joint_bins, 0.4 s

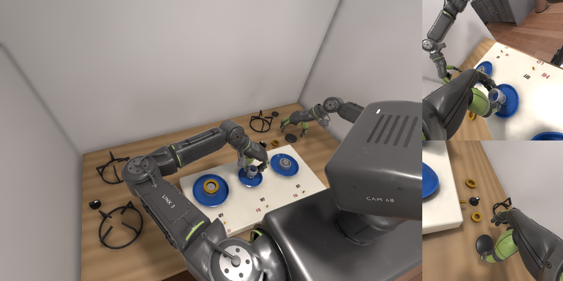R joints 62 69 -68 86 102 -53 -37, 511 -363 66, 0 1 -100, 71 71 0, 78, tips 15 0 124, 24 93 125, 6 93 125, -10 40 66, -22 39 59. L joints 83 26 -87 108 100 -59 -28, 354 -42 126, 0 1 -100, 26 96 0, 31, tips 15 -24 124, 24 -70 126, 6 -70 125, -10 -43 56, -22 -42 51. Torso joints 452. Base. Camera -8 299 799, 61 -27 -74, -37 -93 3

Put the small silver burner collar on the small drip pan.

122 124 130 113 135 129 111 208 128 128 128 128 128 128 128 128 128 128 128 128 128 128 128 128 128 128 128 128 128 128 45 128 128 128 128 128 128 128 128 128 128 128 128 128 128 128 128 128 128 128
